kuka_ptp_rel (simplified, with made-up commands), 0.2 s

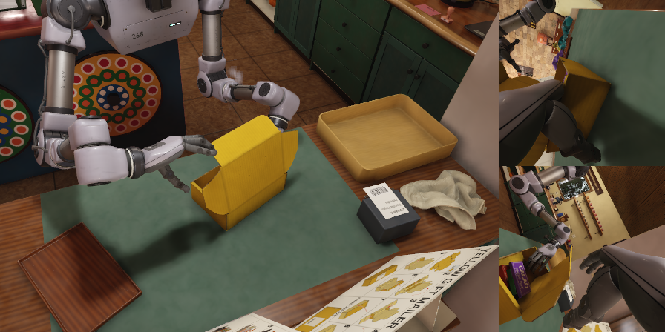R joints 25 28 112 98 -85 -74, 519 -168 252, 42 56 -71, -28 83 48, 85, tips 15 -3 124, 25 96 125, 5 97 125, -15 97 122, -37 91 108. L joints 3 -6 115 38 -89 -99, 475 117 24, 55 -11 -83, 11 99 -7, 85, tips 15 3 124, 25 -97 126, 5 -96 125, -15 -97 122, -38 -95 107. Torso joints 491. Base. Camera 1038 -478 888, -51 47 -72, 63 77 5

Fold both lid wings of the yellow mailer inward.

R: PTP_REL {A1 0.05, A2 -0.06, A3 -0.05, A4 -0.04, A5 -0.03, A6 -0.02}
R: GRIP(84.3)
L: PTP_REL {A1 -0.13, A2 -0.83, A3 4.59, A4 -0.69, A5 -3.78, A6 2.37}
L: GRIP(84.6)
